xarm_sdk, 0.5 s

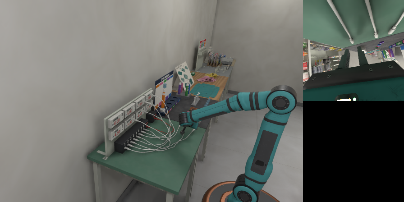R 411 -336 44, -30 -74 -60, 92 -38 1, 24. Base. Camera 470 1011 795, 18 -90 -39, -97 -22 5
arm.set_servo_cartesian([410.9, -336.0, 44.2, 179.5, 53.0, 67.3])
arm.set_gripper_position(189)
base.move(0.0, 0.0, 0.0)

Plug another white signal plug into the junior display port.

arm.set_servo_cartesian([410.8, -335.7, 15.6, 179.7, 53.0, 67.5])
base.move(0.2, 0.0, 0.0)
